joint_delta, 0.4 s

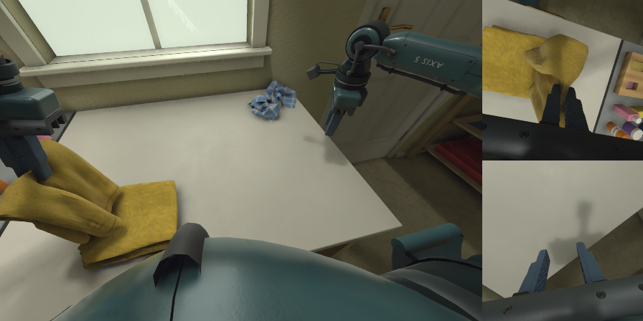R joints 98 66 -95 99 -86 93 -27, 452 -360 902, -1 0 -100, 87 -50 -1, 40. L joints 123 51 -105 114 118 -108 -118, 348 245 1007, -21 19 -96, 1 98 20, 8. Torso joints 303. Base. Head -14 49. Camera 105 -19 1228, 64 -16 -75, -24 -97 0

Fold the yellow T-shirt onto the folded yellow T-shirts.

R499501499501499498500500 L521370408506492546579496 T501 B500500500
